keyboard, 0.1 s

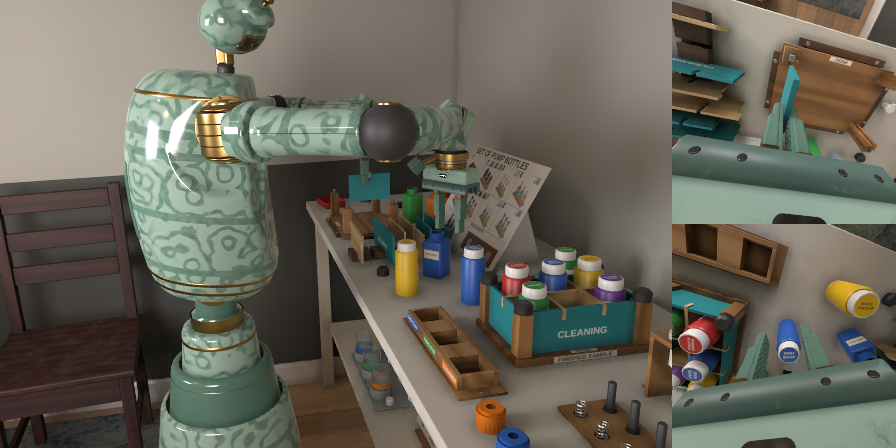R 221 333 1156, 0 100 0, -64 0 76, 40. L 72 347 1723, -1 100 0, -18 -1 98, 5. Base. Camera 1325, -1 27 96, 100 4 0

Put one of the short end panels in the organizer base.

L> f1 x5
